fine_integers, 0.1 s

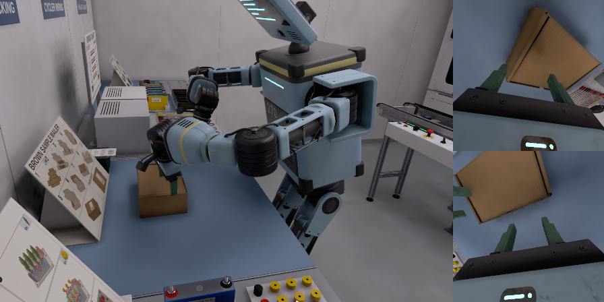R 403 -72 155, 29 13 -95, -11 -98 -17, 53. L 507 98 118, -7 -32 -94, 33 -90 28, 83. Base. Camera 571 1033 647, -25 -88 -40, -97 24 5
40342,-7204,15523,-29538,2055,-4227,5344,50688,9810,11827,27861,4563,-1780,8340,0,0,0

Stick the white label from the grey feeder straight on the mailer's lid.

40057,-6704,15734,-28762,3343,-2447,5344,52975,9073,13267,29228,3068,-1200,8040,-5,-2,1
